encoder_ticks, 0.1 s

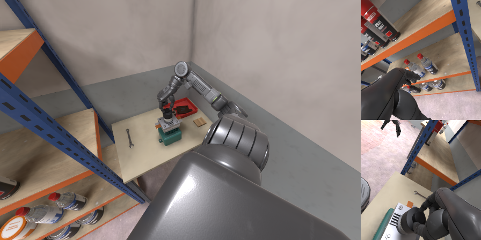R joints 3 59 21 98 91 -95 -48, 354 -449 266, -4 2 -100, 59 80 -1, 10, tips 14 30 124, 15 66 125, 7 45 63, -10 43 56, -22 42 51. L joints -11 6 -3 136 5 -87 3, 329 198 143, 0 0 -100, -100 8 0, 96, tips 15 12 123, 21 -106 124, 4 -106 125, -13 -107 122, -28 -104 102. Torso joints 385. Base. Head -58 47. Camera 31 -70 716, 36 -57 -74, -85 -53 0
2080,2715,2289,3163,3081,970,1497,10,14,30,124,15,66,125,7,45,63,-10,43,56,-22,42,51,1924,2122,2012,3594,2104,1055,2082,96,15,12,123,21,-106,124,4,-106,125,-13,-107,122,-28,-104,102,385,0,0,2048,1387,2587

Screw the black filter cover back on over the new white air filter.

2076,2710,2288,3160,3075,974,1490,0,15,48,118,18,47,119,7,45,63,-11,43,56,-22,42,51,1924,2122,2012,3594,2104,1055,2082,96,15,12,123,21,-106,124,4,-106,125,-13,-107,122,-28,-104,102,385,0,0,2048,1388,2587
